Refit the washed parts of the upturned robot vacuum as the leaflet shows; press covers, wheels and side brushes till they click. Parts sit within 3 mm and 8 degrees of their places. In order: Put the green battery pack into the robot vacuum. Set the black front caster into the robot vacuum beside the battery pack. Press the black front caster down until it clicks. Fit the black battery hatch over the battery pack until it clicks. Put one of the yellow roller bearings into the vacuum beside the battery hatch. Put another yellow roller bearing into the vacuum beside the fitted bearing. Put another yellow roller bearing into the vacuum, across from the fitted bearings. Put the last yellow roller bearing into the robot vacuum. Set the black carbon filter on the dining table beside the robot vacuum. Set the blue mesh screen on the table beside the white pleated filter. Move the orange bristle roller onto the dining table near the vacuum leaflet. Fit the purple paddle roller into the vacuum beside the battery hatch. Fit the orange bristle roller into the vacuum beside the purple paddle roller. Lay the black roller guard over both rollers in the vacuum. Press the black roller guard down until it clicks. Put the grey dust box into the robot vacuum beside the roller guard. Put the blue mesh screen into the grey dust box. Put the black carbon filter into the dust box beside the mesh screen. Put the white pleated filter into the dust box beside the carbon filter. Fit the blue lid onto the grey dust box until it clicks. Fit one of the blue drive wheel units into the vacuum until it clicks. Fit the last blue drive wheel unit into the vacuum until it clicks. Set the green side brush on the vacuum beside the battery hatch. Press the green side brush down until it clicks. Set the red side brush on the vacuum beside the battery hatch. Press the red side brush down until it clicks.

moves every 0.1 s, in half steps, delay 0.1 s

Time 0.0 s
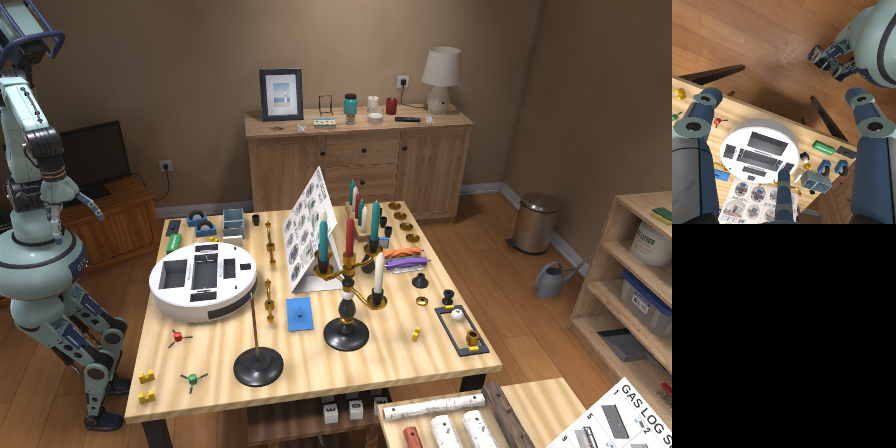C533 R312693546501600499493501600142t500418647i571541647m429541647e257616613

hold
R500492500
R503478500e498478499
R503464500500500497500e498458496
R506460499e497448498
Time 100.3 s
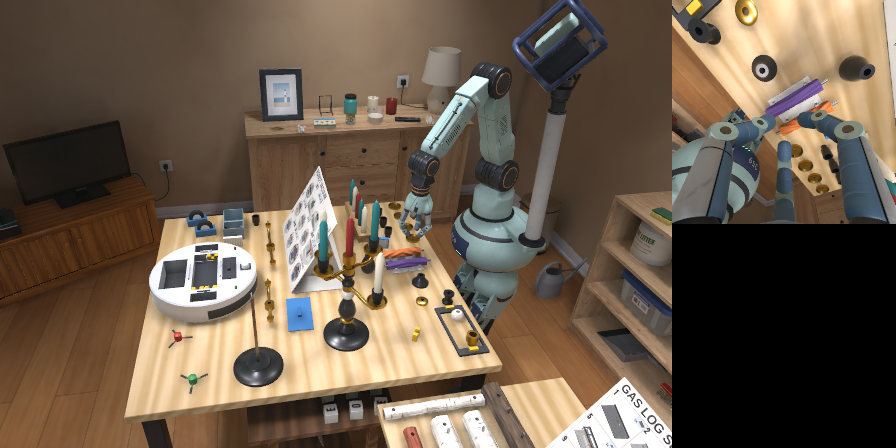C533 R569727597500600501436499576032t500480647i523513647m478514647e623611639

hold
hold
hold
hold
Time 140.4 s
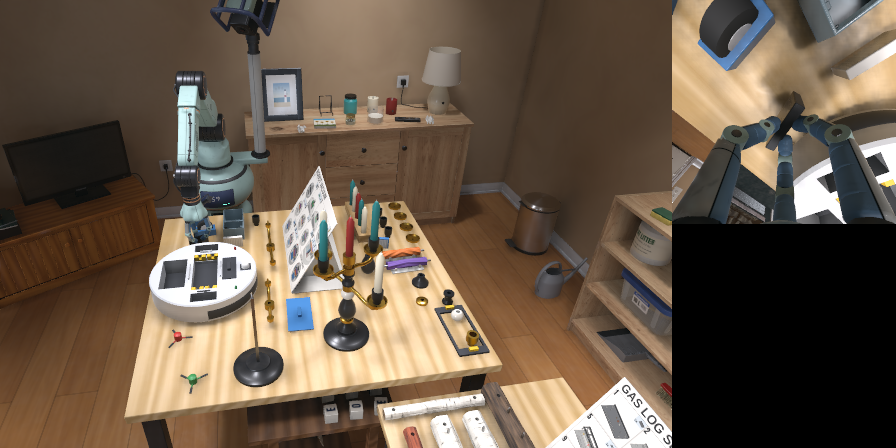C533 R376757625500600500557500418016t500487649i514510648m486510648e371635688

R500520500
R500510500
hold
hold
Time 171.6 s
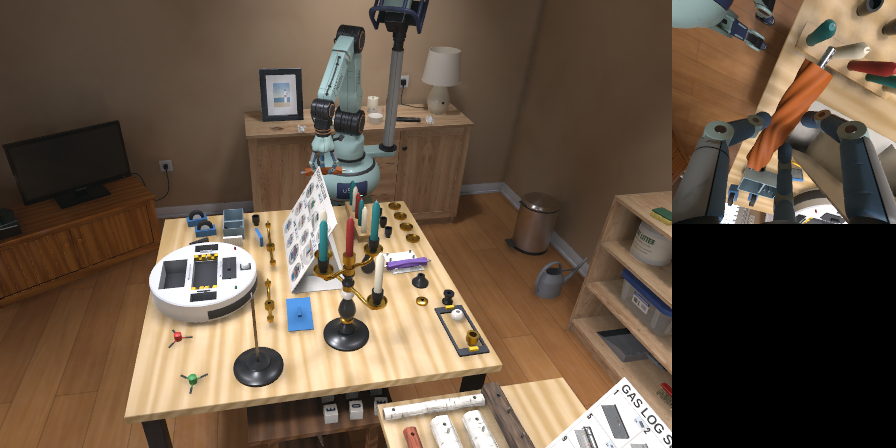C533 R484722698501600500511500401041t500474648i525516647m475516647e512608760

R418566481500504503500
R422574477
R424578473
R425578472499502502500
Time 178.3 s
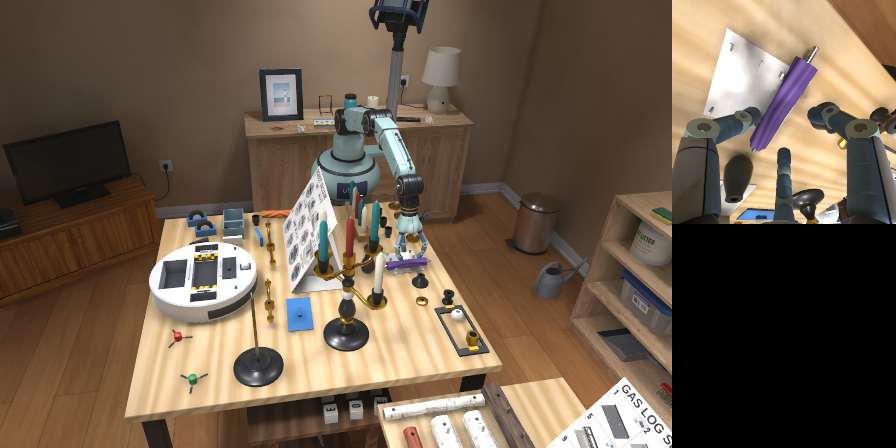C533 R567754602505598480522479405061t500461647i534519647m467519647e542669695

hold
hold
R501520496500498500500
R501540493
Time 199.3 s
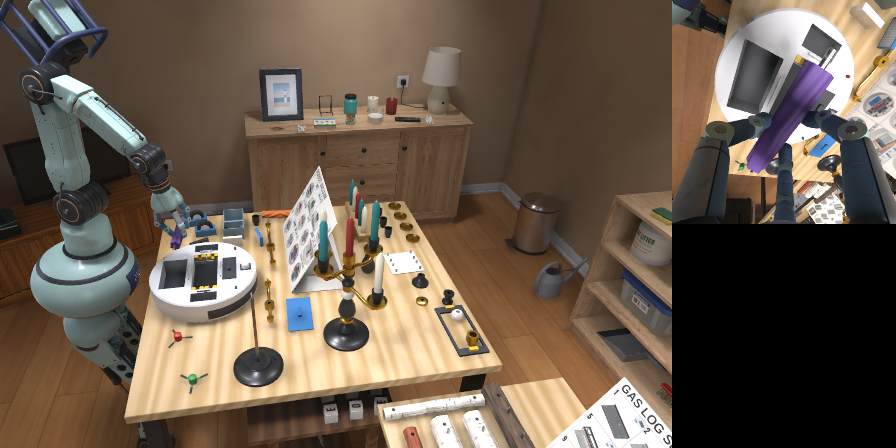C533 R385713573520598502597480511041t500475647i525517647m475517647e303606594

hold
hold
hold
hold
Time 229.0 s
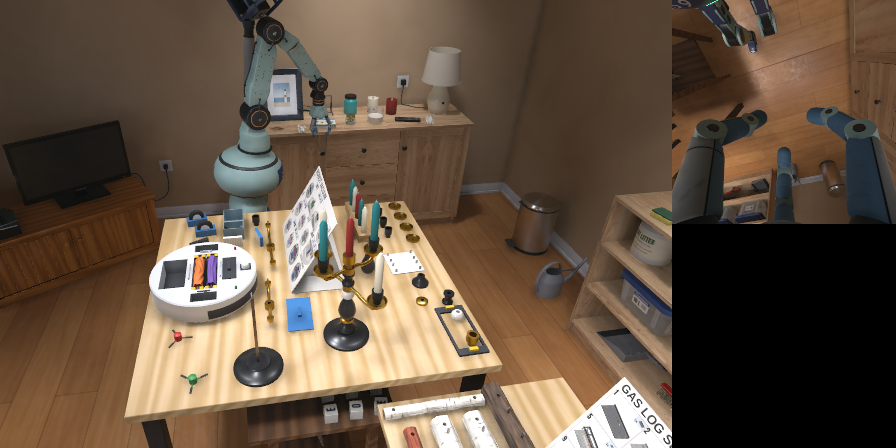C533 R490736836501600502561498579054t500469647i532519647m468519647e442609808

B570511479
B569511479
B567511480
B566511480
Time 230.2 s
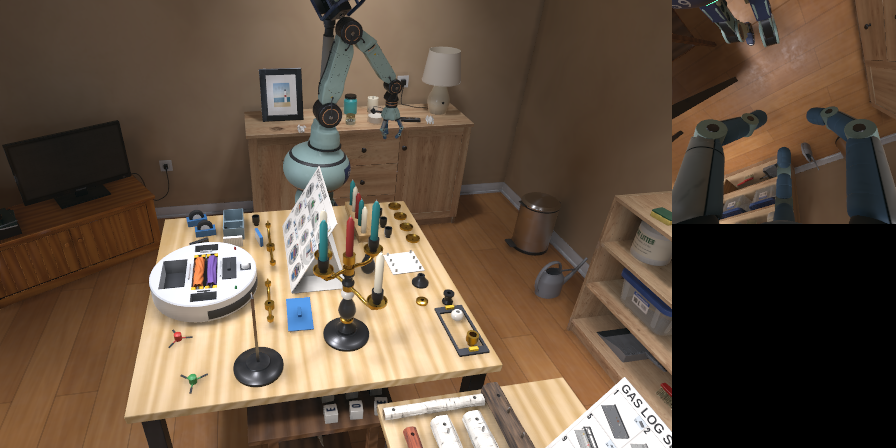C533 R576736833502600502573498568054t500469647i532519647m468519647e522609813

B540507488
B537506489
B533506490
B530505491
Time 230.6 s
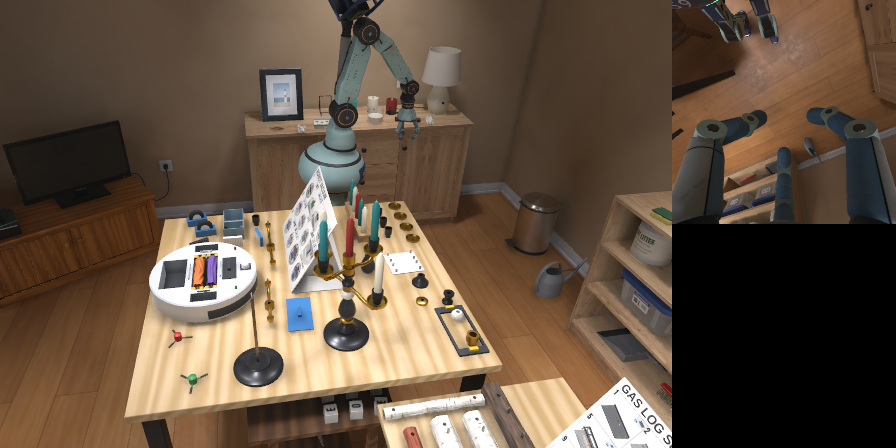C533 R594736830502600502576498565054t500469647i532519647m468519647e539609813

B526504492
B522504493
B518503494
B514502496
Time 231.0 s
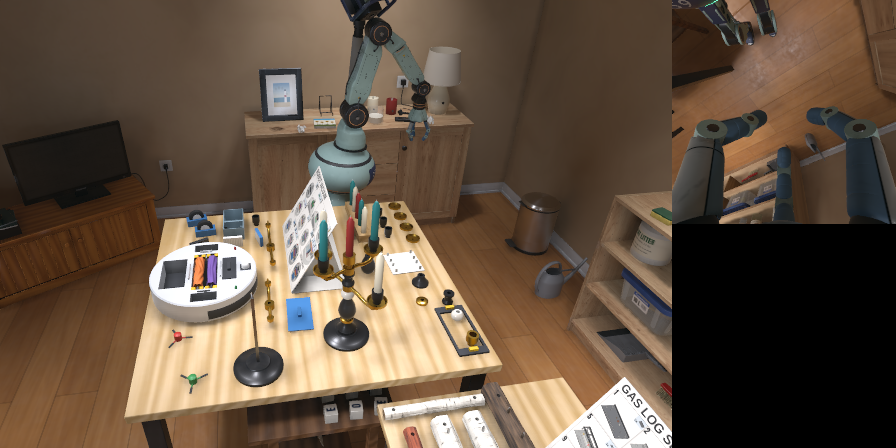C533 R606736828502600502577498563054t500469647i532519647m468519647e549609812

B510502497
B507502498
hold
hold
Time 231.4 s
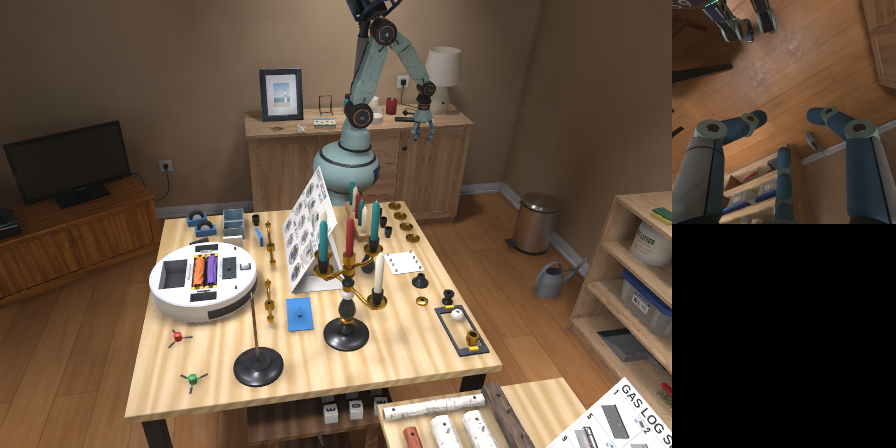C533 R610736827502600502578498563054t500469647i532519647m468519647e552609812

hold
hold
B502501498
B504503494
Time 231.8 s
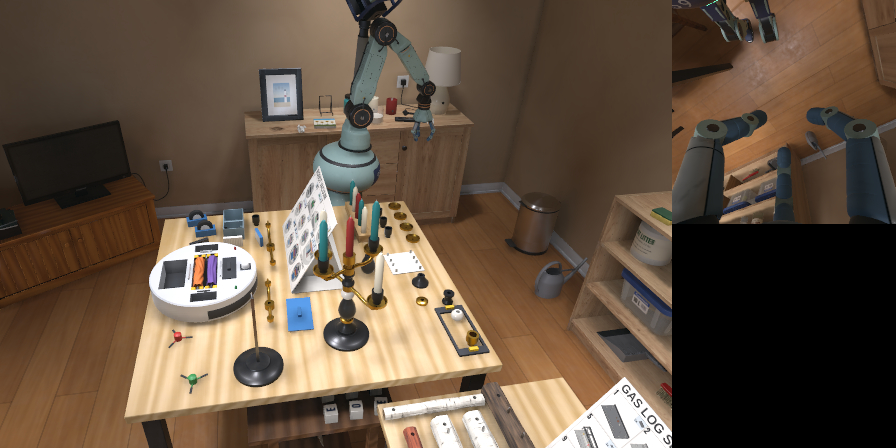C533 R610736827502600502578497563054t500469647i532519647m468519647e552609812

B506505490
B508506485
B511508481
B513510477
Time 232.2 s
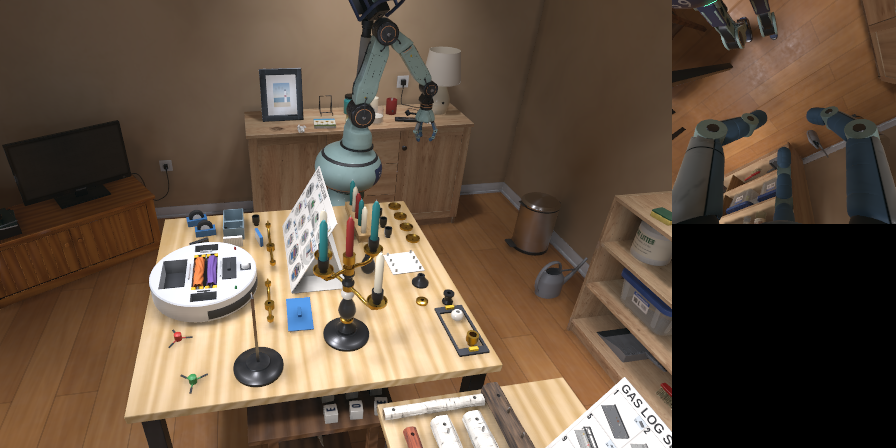C533 R614736826502600502580497560054t500469647i532519647m468519647e556609813

B516511473
B518513469
B521515465
B522516462
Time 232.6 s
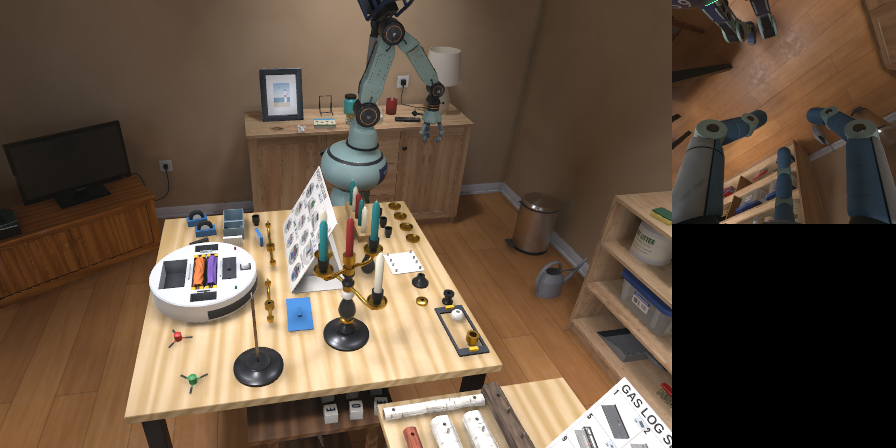C533 R623736822502600502585497553054t500469647i532519647m468519647e565609814

B525517458
B527519453
B529521450
B531522447
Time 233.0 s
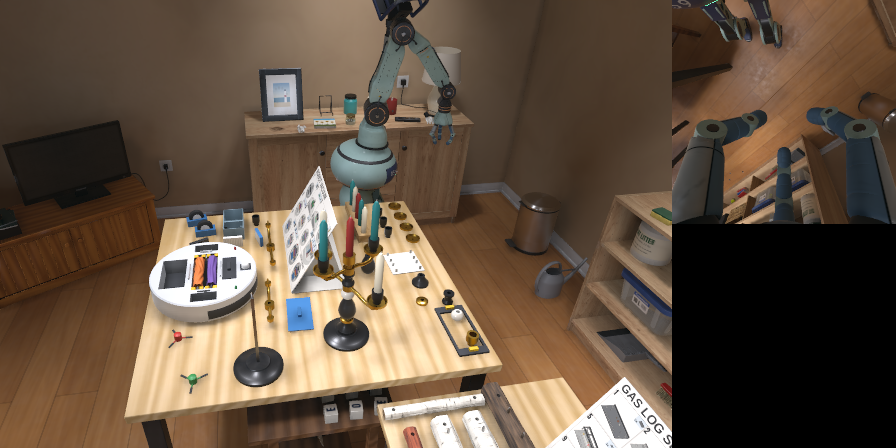C533 R637736815502600501591497541054t500469647i532519647m468519647e579609814

B534523443
B536524440
B537525437
B539527434
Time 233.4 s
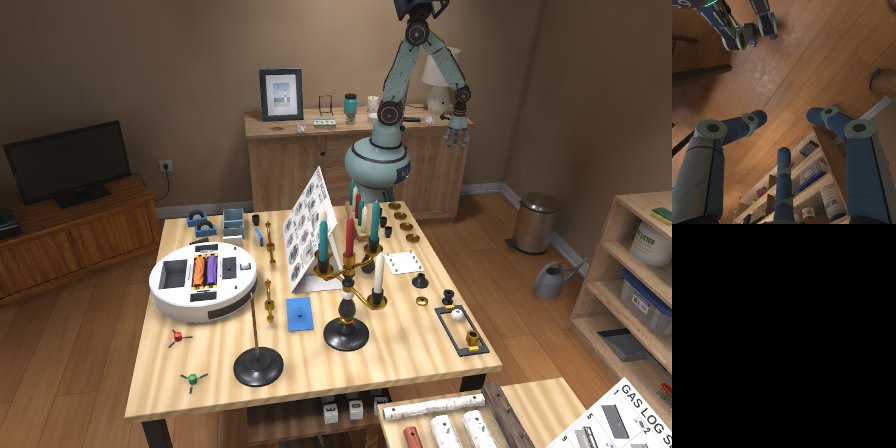C533 R653736802502600501597497525054t500469647i532519647m468519647e597609812

B540528432
B542528429
B544529427
B546530424
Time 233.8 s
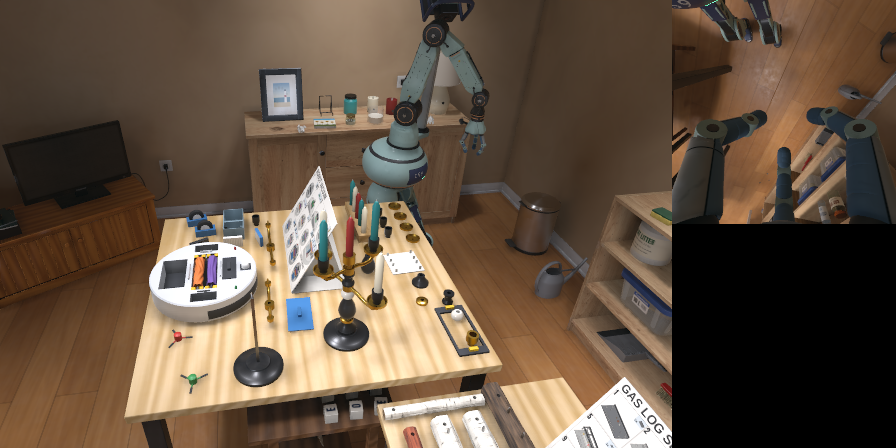C533 R669736784503600500600497504054t500469647i532519647m468519647e617609805

B546531423
B547532420
B548532419
B549532417
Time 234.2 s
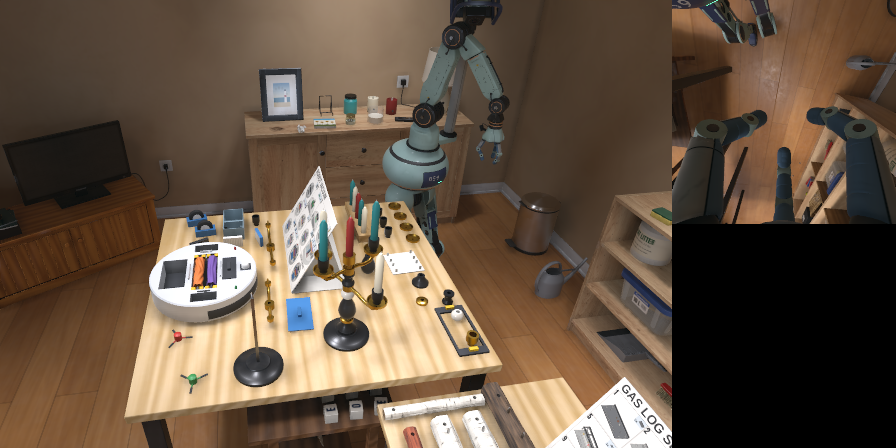C533 R683736760503600500598497480054t500469647i532519647m468519647e637609793

B550533416
B552534414
B552533415
B552534414
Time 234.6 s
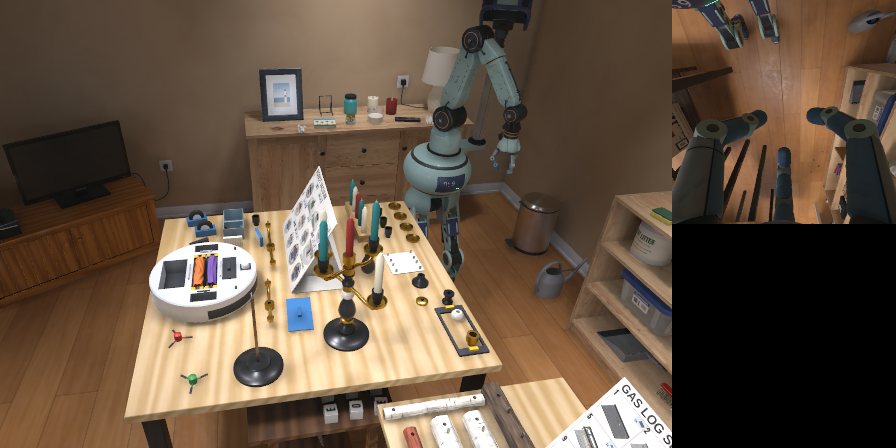C533 R691736731502600499590497456054t500469647i532519647m468519647e654609774

B552534413
B552534413
B552534413
B552534413
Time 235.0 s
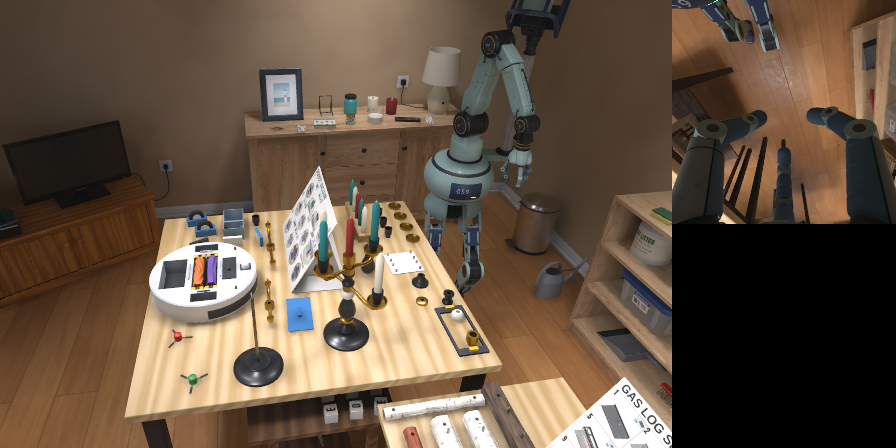C533 R690736700502600498575497434054t500469647i532519647m468519647e667609751

B552534412
B552534413
B551533415
B550533417
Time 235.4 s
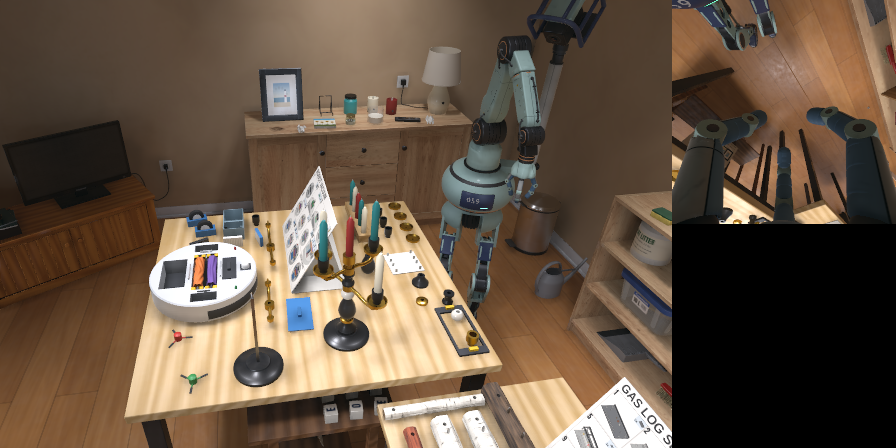C533 R682736670502600498555497416054t500469647i532519647m468519647e673609726

B550532417
B549532418
B548532419
B547531422
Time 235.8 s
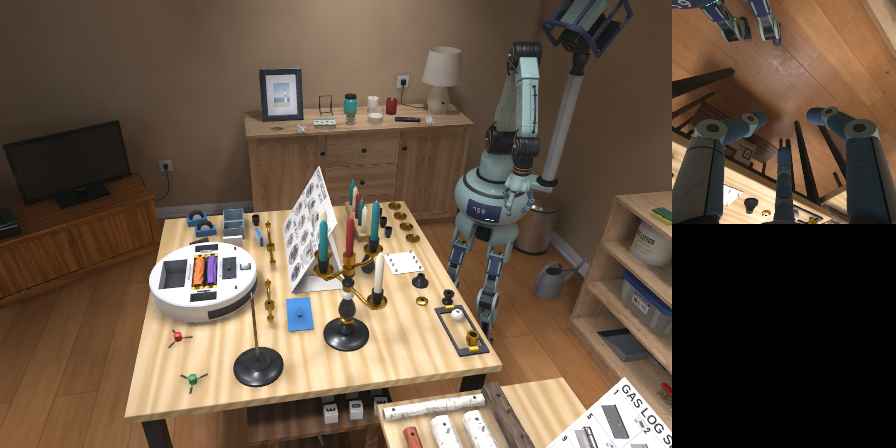C533 R667736645501600498532497405054t500469647i532519647m468519647e672609702

B546531423
B544530425
B543529428
B541527431
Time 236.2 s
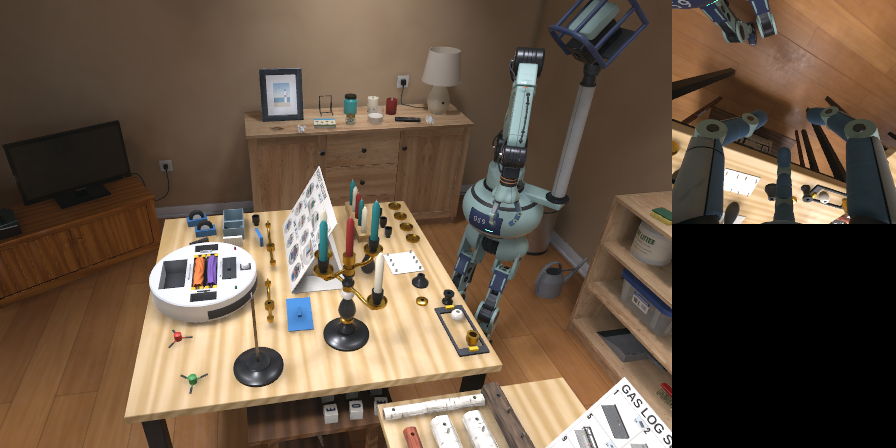C533 R648736626500600498509498400054t500469647i532519647m468519647e666609680

B539527433
B538526436
B536525440
B534523442
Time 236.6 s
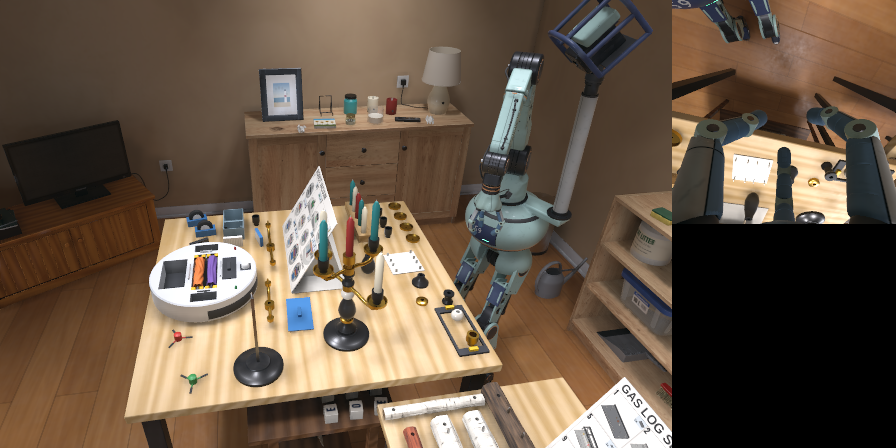C533 R629736613500600497489497401054t500469647i532519647m468519647e657609663

B532522445
B530521449
B528520452
B526518456
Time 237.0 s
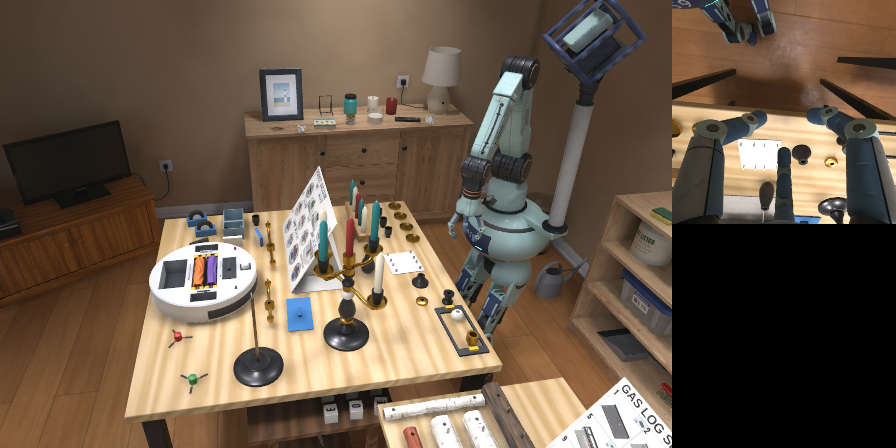C533 R613736606500600498475498403054t500469647i532519647m468519647e650609653

B523517460
B521515464
B519514467
B517512471
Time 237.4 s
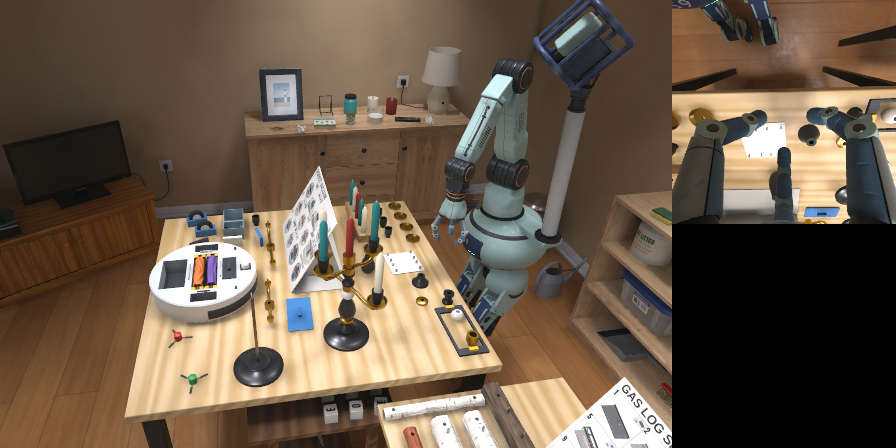C533 R598736602499600498462498407054t500469647i532519647m468519647e640609643

B514510475
B511509480
B509507484
B507505488
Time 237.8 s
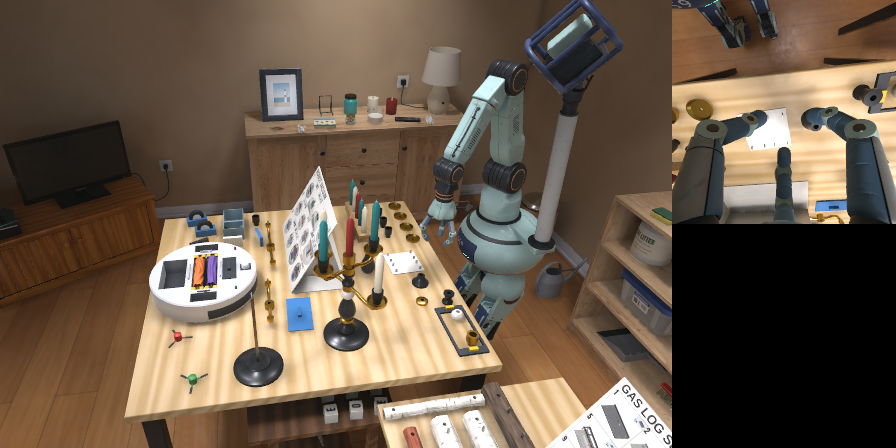C533 R590736601499600498456498410054t500469647i532519647m468519647e635609639

B504503492
hold
hold
R506502479500498500500t500498500i496497500m504498500
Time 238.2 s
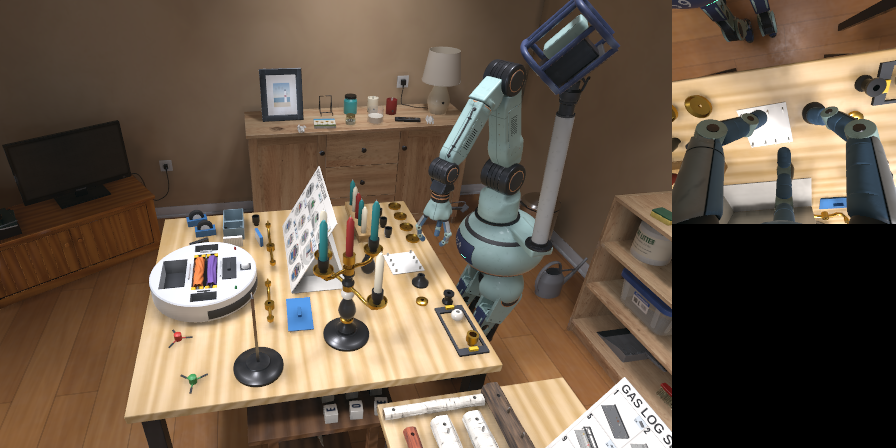C533 R587736601499600498454498411054t500469647i532519647m468519647e634609638

R509504453500494500500
R512508426500488500500i497498500m503498500
R516510406500482500500
R519510398500480500500
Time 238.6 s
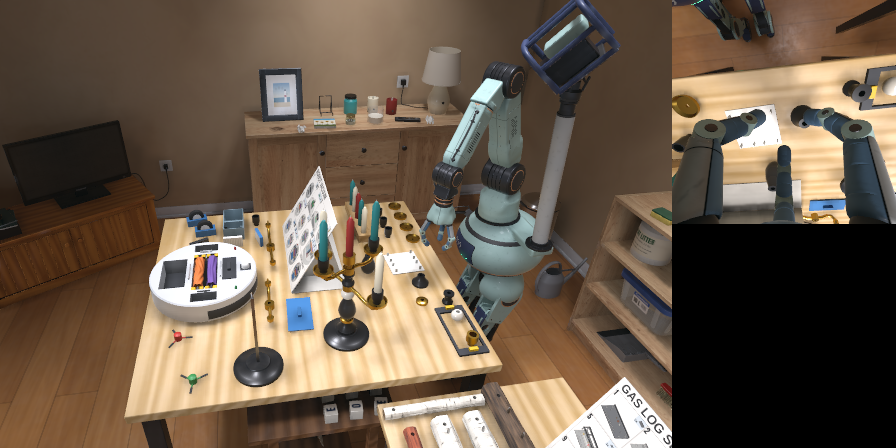C533 R590737589499600498460498408050t500467647i529517647m471517647e631611631

R520510396500478500500
R520510394498476499500
R520510394498474499500
R519510395500474500500
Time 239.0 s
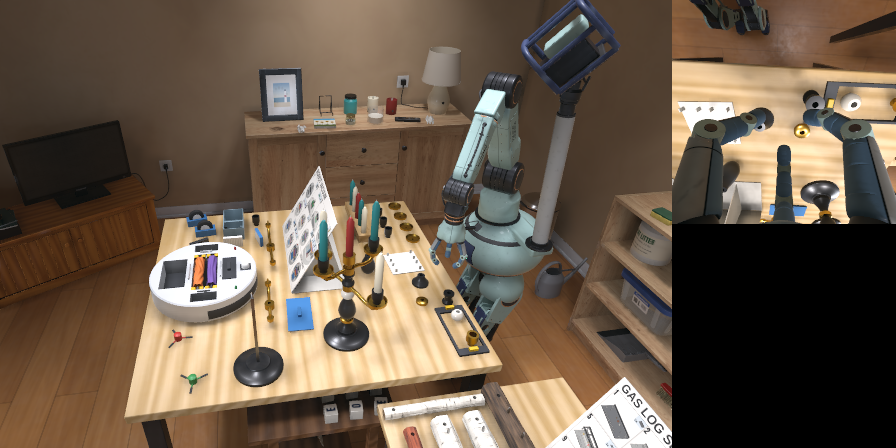C533 R594739566500600499476499403050t500467647i529517647m471517647e627616617

R519510395500474500500
R520510394498474499500
R518512392498474499500
R518512392498476499500
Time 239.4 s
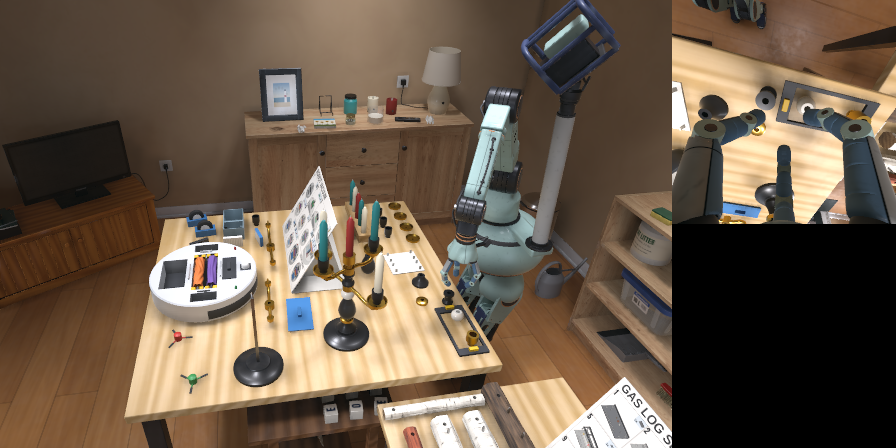C533 R599741543500600500495500400050t500467647i529517647m471517647e626624602

R519514395500476500500
R519520398500478500500
R519530405497480500500
R514540424497484500500
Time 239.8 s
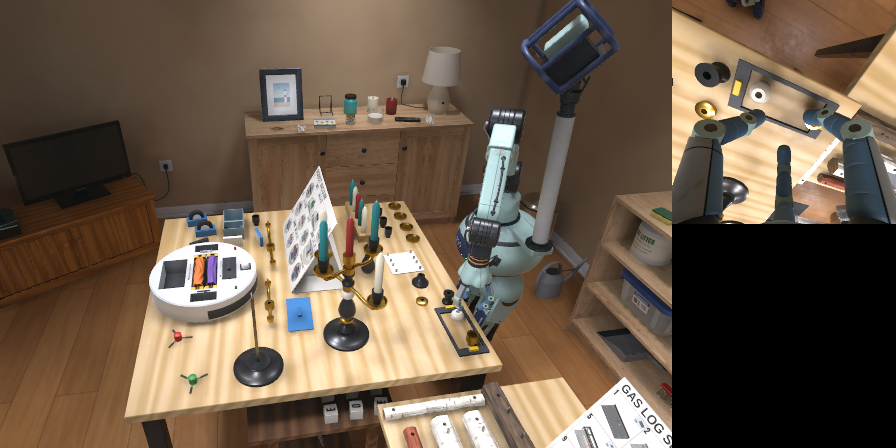C533 R603745520500600501512501401050t500467647i529517647m471517647e626636586

R508544448497490500500
R504538472
R502524491500498500500
R500512500
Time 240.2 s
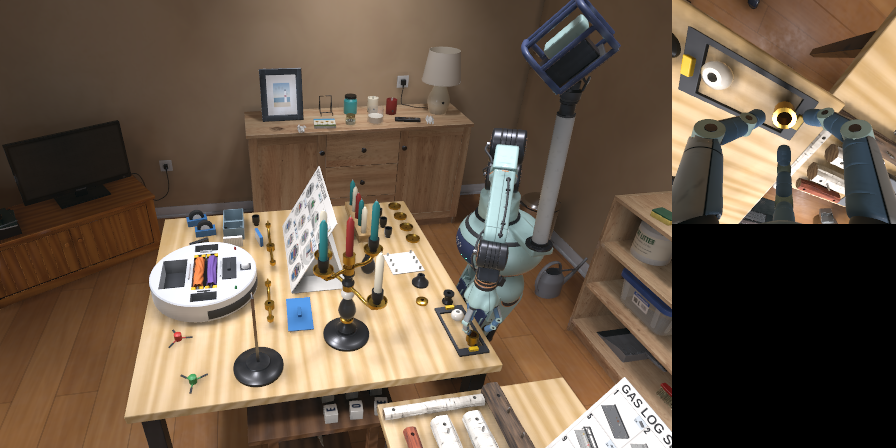C533 R605753510500600500519500402050t500467647i529517647m471517647e626644580

R500504500
R500502500
hold
hold
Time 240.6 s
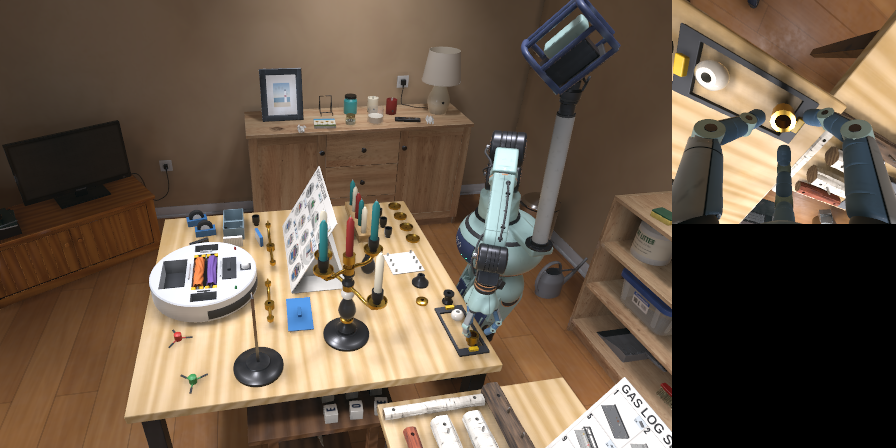C533 R605754510500600500519500402050t500467647i529517647m471517647e626644579

hold
hold
R498500499
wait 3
R496518499497500500500
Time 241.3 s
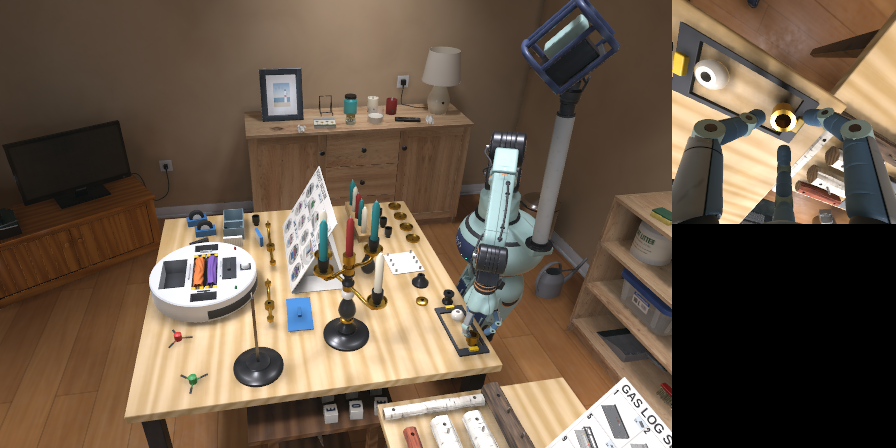C533 R605754510500600500519500402050t500467647i529517647m471517647e626644579

R494536498
R497536498
R498526499
R500514500
